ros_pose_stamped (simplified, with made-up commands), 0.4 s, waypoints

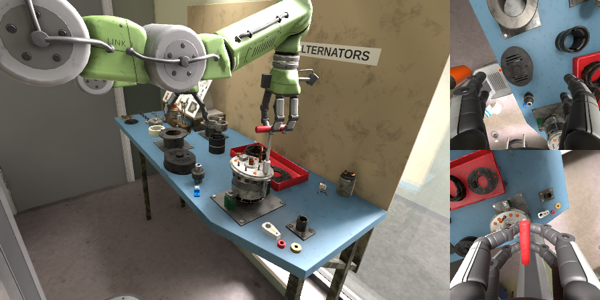R 538 -166 271, 0 1 -100, -33 -95 -1, 10, tips 18 -13 145, 18 13 145, -18 13 145, -18 -13 146. L 480 226 194, 0 0 -100, 94 -34 0, 126, tips 18 73 147, 18 -74 147, -18 -74 147, -18 74 147. Base. Camera 64 -592 500, 54 73 -43, 82 -58 4
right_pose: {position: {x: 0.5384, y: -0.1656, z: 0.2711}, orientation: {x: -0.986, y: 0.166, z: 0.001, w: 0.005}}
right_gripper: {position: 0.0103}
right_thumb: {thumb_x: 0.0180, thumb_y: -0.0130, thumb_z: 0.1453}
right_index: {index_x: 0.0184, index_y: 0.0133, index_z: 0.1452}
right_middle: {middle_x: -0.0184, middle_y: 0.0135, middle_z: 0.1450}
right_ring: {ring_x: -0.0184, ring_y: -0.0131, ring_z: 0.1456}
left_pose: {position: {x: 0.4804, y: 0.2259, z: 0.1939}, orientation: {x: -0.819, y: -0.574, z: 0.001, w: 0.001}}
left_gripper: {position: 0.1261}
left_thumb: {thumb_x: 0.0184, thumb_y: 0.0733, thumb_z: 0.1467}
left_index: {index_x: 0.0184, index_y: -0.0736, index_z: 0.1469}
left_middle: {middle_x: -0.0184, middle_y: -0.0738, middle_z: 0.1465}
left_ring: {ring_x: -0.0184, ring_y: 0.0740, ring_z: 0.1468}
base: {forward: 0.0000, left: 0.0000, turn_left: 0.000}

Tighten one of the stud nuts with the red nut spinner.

right_pose: {position: {x: 0.5387, y: -0.1655, z: 0.2642}, orientation: {x: -0.986, y: 0.166, z: 0.001, w: 0.004}}
right_gripper: {position: 0.0003}
right_thumb: {thumb_x: 0.0180, thumb_y: -0.0140, thumb_z: 0.1453}
right_index: {index_x: 0.0184, index_y: 0.0123, index_z: 0.1452}
right_middle: {middle_x: -0.0184, middle_y: 0.0125, middle_z: 0.1450}
right_ring: {ring_x: -0.0184, ring_y: -0.0121, ring_z: 0.1456}
left_pose: {position: {x: 0.4803, y: 0.2261, z: 0.1939}, orientation: {x: -0.819, y: -0.574, z: 0.001, w: 0.001}}
left_thumb: {thumb_x: 0.0184, thumb_y: 0.0737, thumb_z: 0.1467}
left_index: {index_x: 0.0184, index_y: -0.0741, index_z: 0.1471}
left_middle: {middle_x: -0.0184, middle_y: -0.0733, middle_z: 0.1472}
left_ring: {ring_x: -0.0184, ring_y: 0.0739, ring_z: 0.1468}
base: {forward: -0.0002, left: 0.0000, turn_left: 0.000}
